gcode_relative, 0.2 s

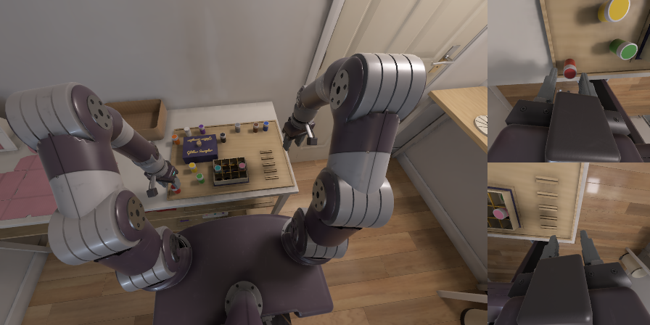R 403 -254 180, 1 0 -100, 28 -96 0, 44. L 343 241 82, 1 -1 -100, -27 -96 0, 44. Base. Camera 9 -9 745, 51 -7 -86, -13 -99 0

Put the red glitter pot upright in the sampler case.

T2 G91 G1 X0.0 Y0.1 Z-2.0
